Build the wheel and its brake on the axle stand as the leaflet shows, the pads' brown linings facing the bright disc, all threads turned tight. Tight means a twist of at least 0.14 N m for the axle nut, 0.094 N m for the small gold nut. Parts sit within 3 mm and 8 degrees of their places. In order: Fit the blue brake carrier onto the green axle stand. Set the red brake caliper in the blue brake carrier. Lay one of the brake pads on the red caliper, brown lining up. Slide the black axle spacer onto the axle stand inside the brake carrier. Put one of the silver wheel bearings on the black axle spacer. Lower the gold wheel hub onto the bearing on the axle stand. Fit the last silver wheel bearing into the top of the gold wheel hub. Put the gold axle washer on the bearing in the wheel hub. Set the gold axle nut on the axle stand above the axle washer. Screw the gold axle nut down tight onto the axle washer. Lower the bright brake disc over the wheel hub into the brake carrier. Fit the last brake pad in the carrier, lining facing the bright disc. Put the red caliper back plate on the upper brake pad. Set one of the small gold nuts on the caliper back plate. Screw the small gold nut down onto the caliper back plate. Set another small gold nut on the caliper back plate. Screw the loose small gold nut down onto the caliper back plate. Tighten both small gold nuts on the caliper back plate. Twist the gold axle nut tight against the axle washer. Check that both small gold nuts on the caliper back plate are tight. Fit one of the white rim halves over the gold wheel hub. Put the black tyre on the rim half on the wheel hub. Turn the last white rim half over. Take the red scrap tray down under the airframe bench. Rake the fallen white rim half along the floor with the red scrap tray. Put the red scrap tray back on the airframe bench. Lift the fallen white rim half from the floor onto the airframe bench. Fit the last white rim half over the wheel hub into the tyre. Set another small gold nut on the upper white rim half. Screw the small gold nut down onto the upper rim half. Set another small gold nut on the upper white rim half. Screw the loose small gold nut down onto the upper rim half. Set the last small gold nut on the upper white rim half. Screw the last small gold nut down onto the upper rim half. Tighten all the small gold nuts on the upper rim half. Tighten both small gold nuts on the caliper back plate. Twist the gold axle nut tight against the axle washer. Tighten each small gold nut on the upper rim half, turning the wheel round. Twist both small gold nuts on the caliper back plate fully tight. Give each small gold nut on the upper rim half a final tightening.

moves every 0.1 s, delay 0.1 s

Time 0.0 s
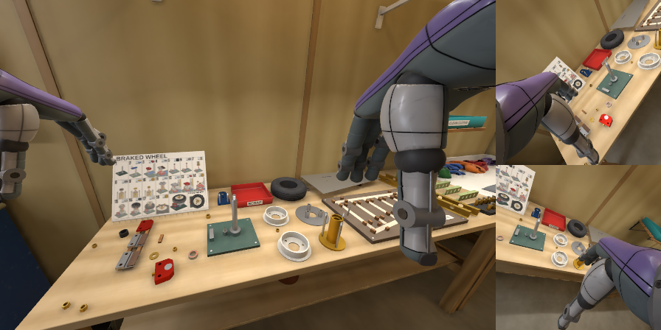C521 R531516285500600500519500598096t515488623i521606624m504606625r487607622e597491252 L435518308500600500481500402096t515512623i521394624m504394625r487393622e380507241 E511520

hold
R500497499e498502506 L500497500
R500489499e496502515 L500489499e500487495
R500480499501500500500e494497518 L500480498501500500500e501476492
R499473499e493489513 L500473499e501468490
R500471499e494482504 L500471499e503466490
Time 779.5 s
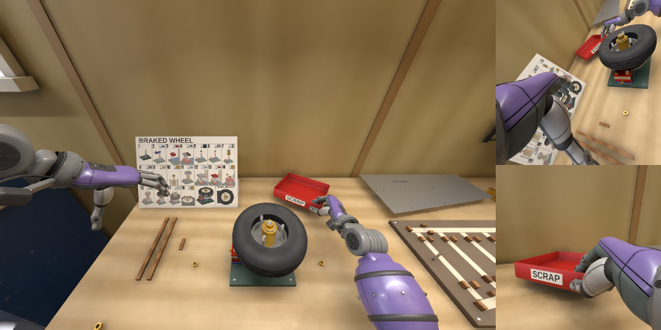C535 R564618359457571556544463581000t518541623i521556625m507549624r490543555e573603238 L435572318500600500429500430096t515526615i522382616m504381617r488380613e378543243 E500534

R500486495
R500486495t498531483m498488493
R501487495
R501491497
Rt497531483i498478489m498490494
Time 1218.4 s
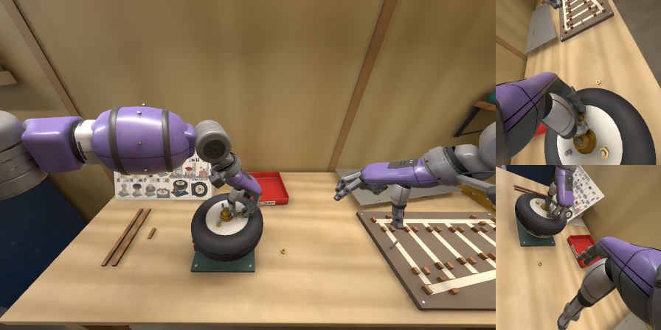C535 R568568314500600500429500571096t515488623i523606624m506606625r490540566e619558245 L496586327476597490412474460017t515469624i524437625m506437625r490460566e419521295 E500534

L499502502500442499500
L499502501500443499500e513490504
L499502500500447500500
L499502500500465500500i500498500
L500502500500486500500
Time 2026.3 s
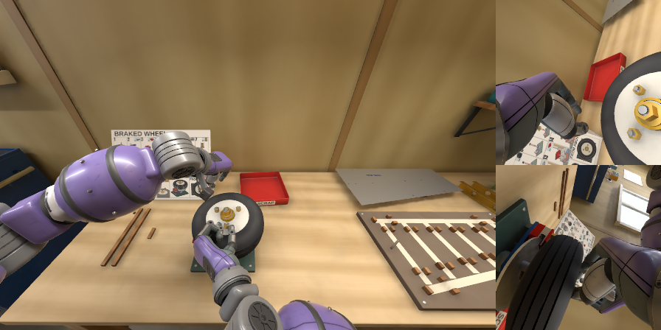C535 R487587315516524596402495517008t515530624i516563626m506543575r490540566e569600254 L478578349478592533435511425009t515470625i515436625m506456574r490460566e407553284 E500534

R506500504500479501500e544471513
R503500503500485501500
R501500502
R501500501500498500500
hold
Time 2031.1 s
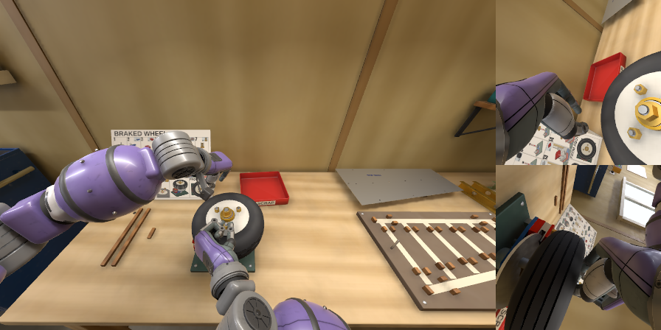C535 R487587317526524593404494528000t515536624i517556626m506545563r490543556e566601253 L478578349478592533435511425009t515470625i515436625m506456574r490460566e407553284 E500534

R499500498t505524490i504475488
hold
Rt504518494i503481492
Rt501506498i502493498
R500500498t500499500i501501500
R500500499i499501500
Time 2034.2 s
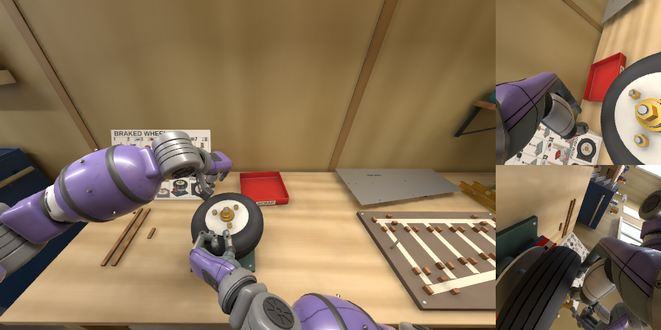C535 R484587310501524597400510498009t515530624i515566626m506543574r490540566e575596258 L478577349478592533435511425009t515470625i515436625m506456574r490460566e407553284 E500534

R524502499500483500500i501495499
R525502502499482500500i501495499
R525502505499481499500i501495499
R524502508500481499500
R524502511500481499500i501496498
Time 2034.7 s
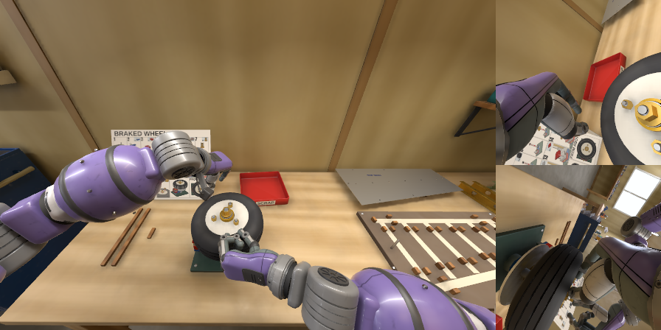C535 R494587310470524592406510467008t515530624i515563626m506543574r490540566e601578259 L478577349478592533435511425009t515470625i515436625m506456574r490460566e407553284 E500534

R523502514500482500500
R521502516499483500500
R518502518499484500500
R517501519500485499500
R514501518500487499500i500498500
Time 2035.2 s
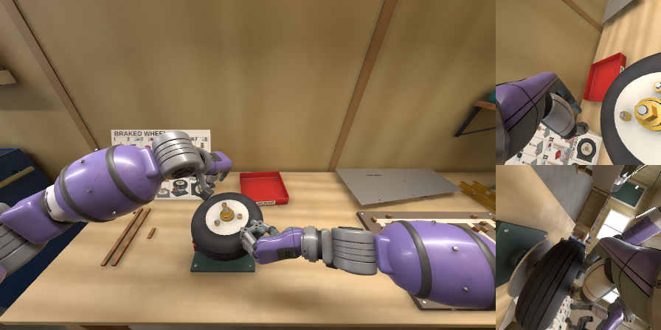C535 R503587316443523579421509440007t515530624i515562624m506543575r490540566e613549265 L478577349478592533435511425009t515470625i515436625m506456574r490460566e407553284 E500534

R511501517500488499500t500503500m500500499
R507502514500490499500t501509498i501494498m500500497r500500498
R505502511500492499500t501513496i502489496r500500497
R503501508500495499500t501508498i502492498m500500497r500500497
R503501506500497499500t500502500i500496500m500500497r500500497
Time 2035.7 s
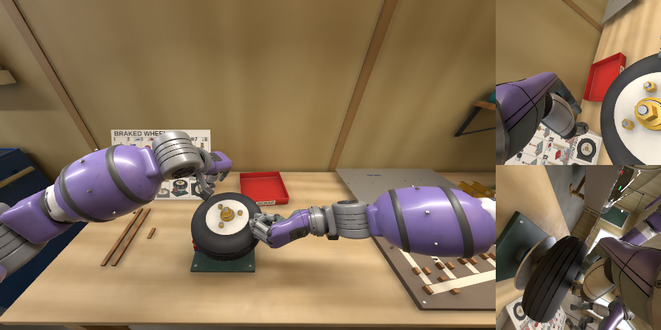C535 R507587322430524567433510426000t516540622i516557623m506543572r490541563e610534274 L478577349478592533435511425009t515470625i515436625m506456574r490460566e407553284 E500534

Rt500498501i500499500m500500497r500500497
R501501501500500500500t500496501i500500501m500500497r500500497
R498497499500502500500t500495501i500502500m500500497
R495492497500505501500t500495502i500503501m500501498r500501499
R488493493499510502500t499493502i499506502m500500506r500499506
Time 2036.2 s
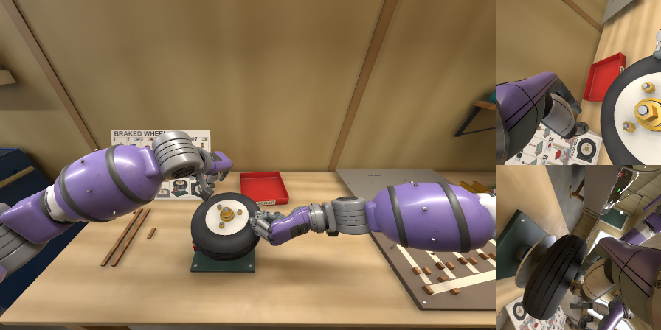C535 R506586323430524567433510426000t516537623i516558624m507544567r490541559e609532275 L478577349478592533435511425009t515470625i515436625m506456574r490460566e407553284 E500534

R483498488499515502500i499505501r500499506
R483501487499516502500r500500505
R485501487499514502500m500500502
R484501487499514502500
R482501488499516502500e486566475
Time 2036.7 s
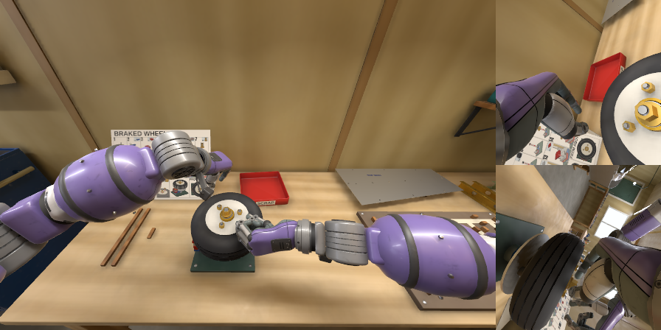C535 R499585318447524582417506445007t515531625i515563625m507543574r490540566e611550268 L478577349478592533435511425009t515470625i515436625m506456574r490460566e407553284 E500534

R482501488499518503500e476567474
R481500488499519503500e468565474
R481501488499519503500e461560475
R482500489499518503500e458552477
R487500491499513502500e465537482
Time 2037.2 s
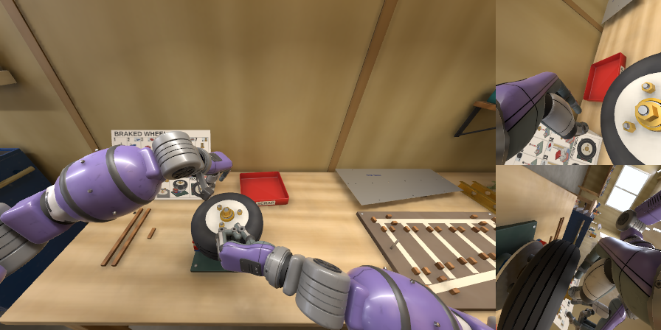C535 R490586313474524593404501473008t515531625i515563625m507543574r490540566e598583256 L478578349478592533435511425009t515470625i515436625m506456574r490460566e407553284 E500534

R493500495500507501500e480519490
R498500499
hold
hold
R493500497501502495500
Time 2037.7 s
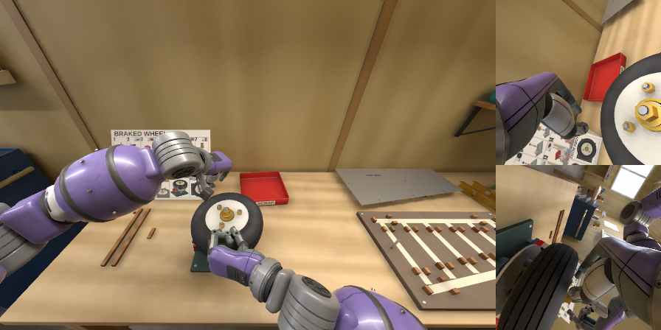C535 R488586311482524595402500482008t515531625i515563625m507543574r490540566e589592251 L478578349478592533435511425009t515470625i515436625m506456574r490460566e407553284 E500534

R488500496501504490500
R490502496501504492500
R496507498
R500507499500500499500
hold
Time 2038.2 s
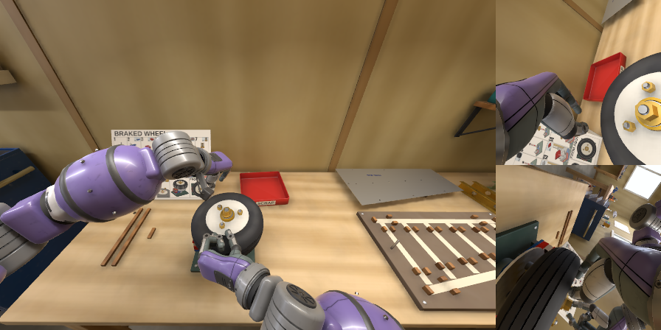C535 R485588310489524596401509487008t515531625i515563625m507543574r490540566e582595253 L478578349478592533435511425009t515470625i515436625m506456574r490460566e407553284 E500534

R502502500
R504502500499498500500
R508502499499496500500
R511502499500494499500
R513502499500494499500i500497500
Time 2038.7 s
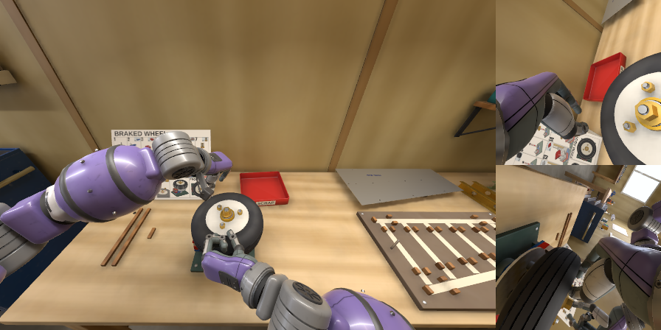C535 R487588309485524596402509483009t515531625i515566626m507543574r490540566e585593253 L478578349478592533435511425009t515470625i515436625m506456574r490460566e407553284 E500534

R513502500500494500500
R511502501500495500500i501495500
R508502501i501494499
R505502501499499499500i501494499
R503501502i501494499
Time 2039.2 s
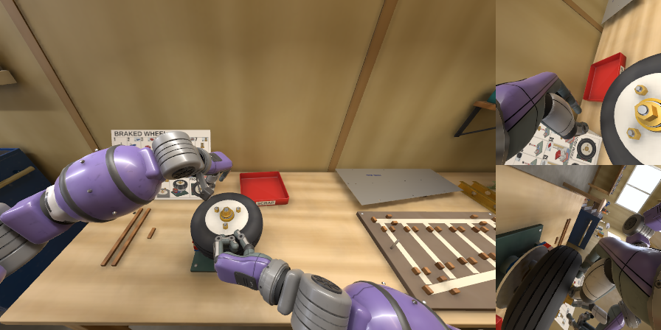C535 R491588309477524595404509475009t515531625i515566626m507543574r490540566e595587253 L478578349478592533435511425009t515470625i515436625m506456574r490460566e407553284 E500534

R501497502499499500500i501494499
R500494502500499502500
R498496504499497506500i501496499
R496500504498495509500i500502500
R497501504498496506500i499503500
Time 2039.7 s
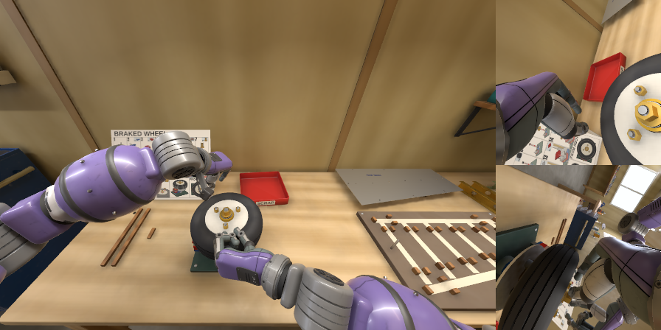C535 R491586310473524593404504472006t515531625i516559625m507543574r490540566e596585254 L478578349478592533435511425009t515470625i515436625m506456574r490460566e407553284 E500534

Ri499503500
hold
Ri500501500
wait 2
R499501501
R498501502500501501500
R498500503
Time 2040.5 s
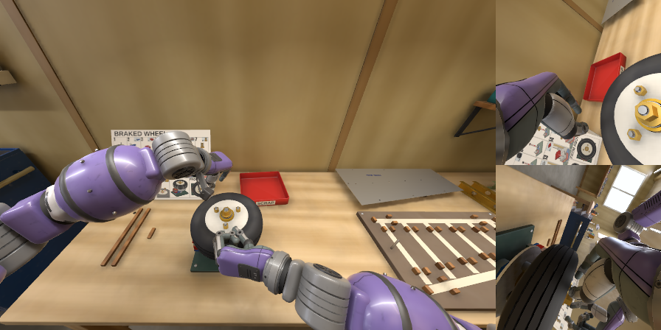C535 R490586311470524592405500469007t515531625i515563625m507543574r490540566e597584254 L478578349478592533435511425009t515470625i515436625m506456574r490460566e407553284 E500534

R498500504500501501500
R497501505499501501500
R497502505499501501500
R497501506500501501500
R497501506500501501500
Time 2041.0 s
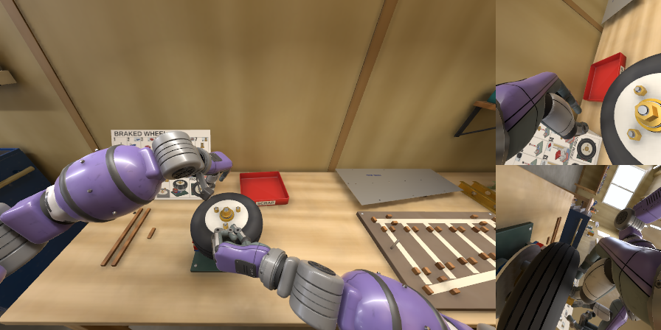C535 R489587313471525593404498471007t515531625i515563625m507543574r490540566e595586255 L478578349478592533435511425009t515470625i515436625m506456574r490460566e407553284 E500534

R497501505500501501500
R498501505500501501500
R498501504500501501500
hold
R499500501
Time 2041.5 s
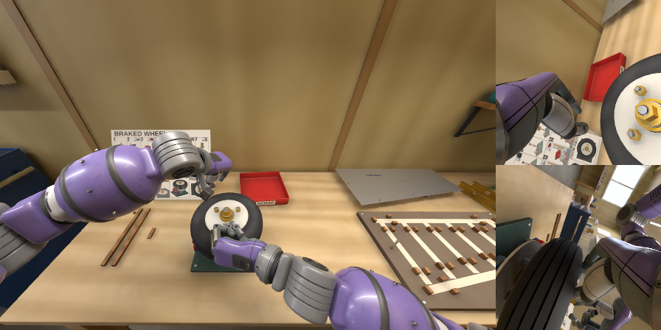C535 R487587316472524593404496473007t515531625i515563625m507543574r490540566e593587255 L478578349478592533435511425009t515470625i515436625m506456574r490460566e407553284 E500534

hold
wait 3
R500500501
hold
hold
hold
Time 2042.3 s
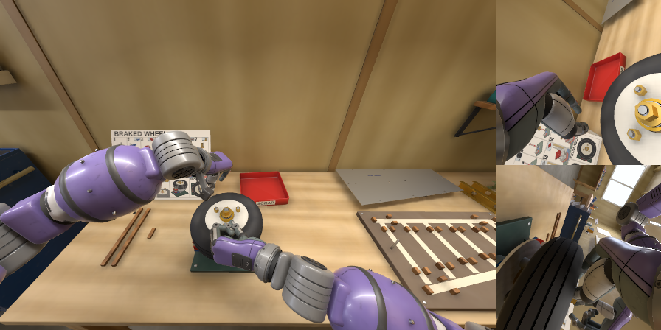C535 R487587316473524593404496473007t515531625i515563625m507543574r490540566e592587255 L478578349478592533435511425009t515470625i515436625m506456574r490460566e407553284 E500534

Rt500506500i500496501
hold
Rt500506500i500494500
Rt500500499i501492499
Rt501504499i501496499
Rt501509497i501493497m500500499r500500499
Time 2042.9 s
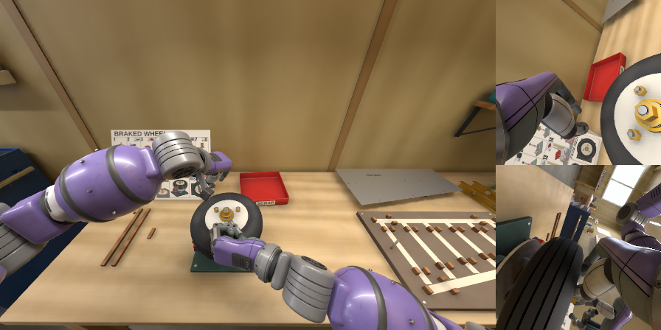C535 R487587316473524593404496473003t515533625i516558626m507543574r490540566e592587255 L478578349478592533435511425009t515470625i515436625m506456574r490460566e407553284 E500534

Rt502515496i502490496m500500497r500500497
Rt501514496
Rm500500497r500500497
Rt501512496i501489496m500500497r500500497
Rm500500497
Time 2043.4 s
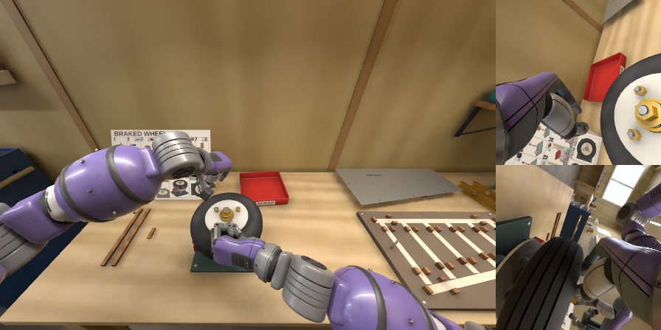C535 R487587316473524593404496473001t515534625i516557626m507544570r490541562e592587255 L478578349478592533435511425009t515470625i515436625m506456574r490460566e407553284 E500534

Rm500500497r500500497
hold
R499500500499501500500t502518494i503484494m500500497r500501497
R499500500499502501500t503523491i504479491m500500497
R499500499500504501500m500500497
R498500499501506500500t503523491m500501498r500501499
